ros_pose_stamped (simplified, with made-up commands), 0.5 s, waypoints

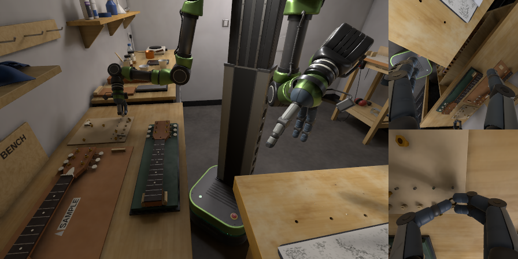R 357 -518 30, 2 2 -100, -73 -69 -3, 2, tips 0 -11 129, 12 8 130, -12 8 130. L 441 322 274, 27 -9 -96, 91 -31 29, 126, tips 0 75 145, 12 -74 147, -12 -74 147. Base. Camera 880 360 557, -67 -49 -56, -58 81 -2
right_pose: {position: {x: 0.3568, y: -0.5184, z: 0.0303}, orientation: {x: -0.919, y: 0.395, z: -0.007, w: 0.012}}
right_gripper: {position: 0.0022}
right_thumb: {thumb_x: 0.0000, thumb_y: -0.0113, thumb_z: 0.1293}
right_index: {index_x: 0.0115, index_y: 0.0079, index_z: 0.1305}
right_middle: {middle_x: -0.0115, middle_y: 0.0080, middle_z: 0.1305}
left_pose: {position: {x: 0.4407, y: 0.3223, z: 0.2738}, orientation: {x: 0.804, y: 0.577, z: 0.085, w: 0.119}}
left_gripper: {position: 0.1261}
left_thumb: {thumb_x: 0.0000, thumb_y: 0.0752, thumb_z: 0.1454}
left_index: {index_x: 0.0115, index_y: -0.0741, index_z: 0.1465}
left_middle: {middle_x: -0.0115, middle_y: -0.0741, middle_z: 0.1465}
base: {forward: 0.0000, left: 0.0000, turn_left: 0.000}

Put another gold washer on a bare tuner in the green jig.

right_pose: {position: {x: 0.3586, y: -0.4214, z: 0.0825}, orientation: {x: -0.948, y: 0.318, z: -0.013, w: -0.007}}
right_gripper: {position: 0.0000}
right_thumb: {thumb_x: 0.0000, thumb_y: -0.0104, thumb_z: 0.1289}
right_index: {index_x: 0.0115, index_y: 0.0065, index_z: 0.1308}
right_middle: {middle_x: -0.0115, middle_y: 0.0061, middle_z: 0.1305}
left_pose: {position: {x: 0.4407, y: 0.3230, z: 0.2736}, orientation: {x: 0.804, y: 0.577, z: 0.083, w: 0.117}}
base: {forward: 0.0001, left: -0.0001, turn_left: 0.001}
